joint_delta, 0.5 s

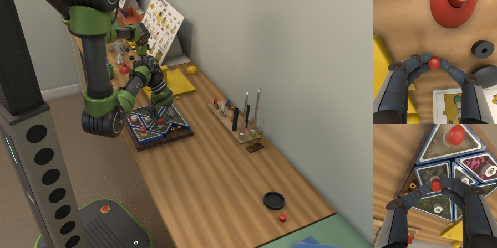R joints -31 -13 107 -34 -97 -83, 362 -108 881, -1 10 -99, -37 93 10, 20, tips 0 -18 144, 12 19 146, -12 19 147. L joints 10 27 45 -36 -50 -116, 628 370 818, -2 -2 -100, 55 84 -3, 17, tips 0 18 145, 12 -16 147, -12 -16 146. Torso joints 758. Base. Camera -346 -1024 1774, 53 57 -62, 73 -68 0

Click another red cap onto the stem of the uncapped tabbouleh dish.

R676450594502557333522t500488501i500510500m500511500 L500490533511481483489t500491496i500508497m500508498 B500500500
